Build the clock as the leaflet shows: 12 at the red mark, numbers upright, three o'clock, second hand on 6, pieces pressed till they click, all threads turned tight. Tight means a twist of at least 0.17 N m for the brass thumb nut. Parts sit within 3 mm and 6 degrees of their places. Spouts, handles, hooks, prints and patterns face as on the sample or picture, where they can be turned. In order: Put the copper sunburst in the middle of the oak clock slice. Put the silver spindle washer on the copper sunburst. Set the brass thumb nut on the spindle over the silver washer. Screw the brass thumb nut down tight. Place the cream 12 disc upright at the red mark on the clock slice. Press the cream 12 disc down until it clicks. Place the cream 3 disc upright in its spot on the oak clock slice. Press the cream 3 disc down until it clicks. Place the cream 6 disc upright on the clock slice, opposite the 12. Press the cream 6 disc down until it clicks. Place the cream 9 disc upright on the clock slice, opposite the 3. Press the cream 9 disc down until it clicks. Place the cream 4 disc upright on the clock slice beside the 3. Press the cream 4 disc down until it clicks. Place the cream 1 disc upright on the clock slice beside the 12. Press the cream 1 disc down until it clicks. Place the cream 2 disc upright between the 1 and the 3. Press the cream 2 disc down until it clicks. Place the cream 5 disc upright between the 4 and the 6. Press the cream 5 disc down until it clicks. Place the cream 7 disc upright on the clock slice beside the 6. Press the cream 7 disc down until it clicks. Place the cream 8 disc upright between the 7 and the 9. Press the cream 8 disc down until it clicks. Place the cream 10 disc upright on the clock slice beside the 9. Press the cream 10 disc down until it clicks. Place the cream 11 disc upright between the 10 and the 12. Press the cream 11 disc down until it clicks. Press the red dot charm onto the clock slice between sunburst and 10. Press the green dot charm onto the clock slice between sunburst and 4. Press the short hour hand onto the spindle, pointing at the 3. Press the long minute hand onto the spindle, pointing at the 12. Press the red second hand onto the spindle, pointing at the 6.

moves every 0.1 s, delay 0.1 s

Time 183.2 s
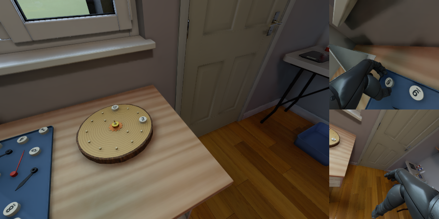C541 R595529273500600501504499600096t515488623i521606624m504606625r487607622l472604602e634542221 L325610315500600500599500486038t515480625i524427625m506426626r490460566l478461559e361560233 E503529

hold
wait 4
L500501500
L500503500
L500507499
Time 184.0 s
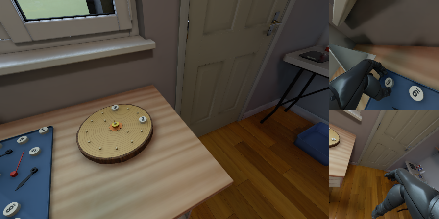C541 R595529273500600501504499600096t515488623i521606624m504606625r487607622l472604602e634542221 L325611315500600500599500486038t515480625i524427625m506426626r490460566l478461559e361560233 E503529

L501509499t500497500i500503500m500504500
L501508500t500495500i500505500m500506500
L501505500t500495500i500505500
Lt500495500i500506500m500506500
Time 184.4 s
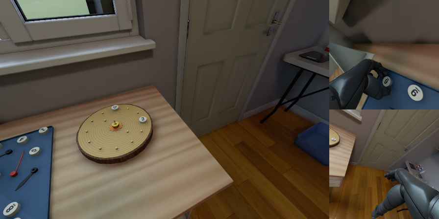C541 R595529273500600501504499600096t515488623i521606624m504606625r487607622l472604602e634542221 L325614315500600500599500486031t515476625i524430626m506431626r490460566l478461559e361560233 E503529

Lt500495500i500506500m500506500
Lt500498500i500506500m500506500
Lt500497499i500502499m500502499
L500499500t501491498i499502499m500503498r500500498l501500499
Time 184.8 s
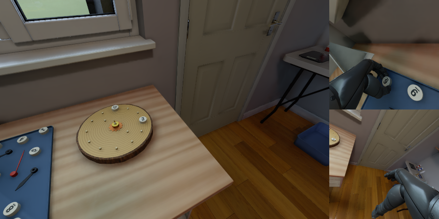C541 R595529273500600501504499600096t515488623i521606624m504606625r487607622l472604602e634542221 L325615315500600500599500486025t515475625i524435626m506435626r490460566l478461559e361560233 E503529

Lt501485496i499504498m500504497r500500497l501500497
Lt501485496m500505497
Li499507498m500507497r500500497
Lm500507498r500500497l501500498
